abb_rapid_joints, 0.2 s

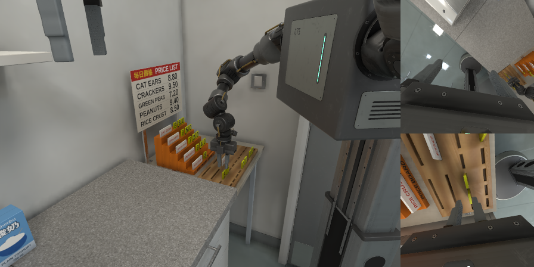R joints 47 59 -97 118 -57 -39 -102, 283 -355 884, 0 0 -100, -88 48 0, 24. L joints 140 13 -133 79 -75 52 144, 563 221 1422, 0 0 -100, 0 -100 0, 110. Torso joints 937. Base. Camera 405 584 1435, -2 -92 -38, -100 3 -2
T_ROB_R: MoveAbsJ [47.5,59.2,-97.1,118.4,-57.2,-38.7,-102.5], vmax, fine, tool0;
T_ROB_R: g_MoveTo 23.8;
T_ROB_L: MoveAbsJ [139.6,13.5,-132.7,79.3,-74.5,51.7,144.2], vmax, fine, tool0;
T_ROB_L: g_MoveTo 110.0;
Set_torso [937.1];
Set_base [0.0,0.0,0.0];

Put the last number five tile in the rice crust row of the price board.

T_ROB_R: MoveAbsJ [44.2,57.1,-97.4,114.0,-52.4,-39.4,-106.8], vmax, fine, tool0;
T_ROB_L: MoveAbsJ [139.6,13.4,-132.6,79.3,-74.6,51.7,144.3], vmax, fine, tool0;
